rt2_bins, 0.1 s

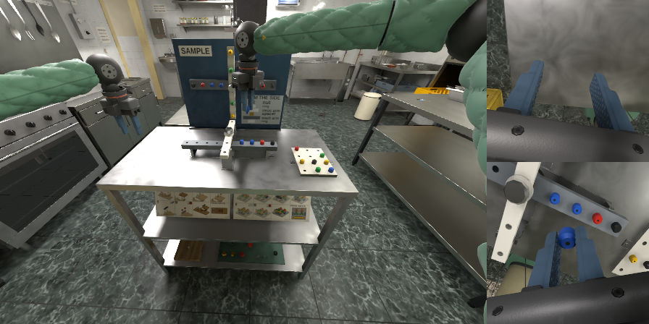R 777 -8 219, 0 0 -100, 60 -80 0, 17. L 724 442 142, 0 0 -100, -14 -99 0, 50. Camera 149 4 430, 80 0 -61, 1 -100 0

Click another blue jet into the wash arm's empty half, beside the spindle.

0 127 146 128 127 128 133 254 128 128 128 128 128 128 139
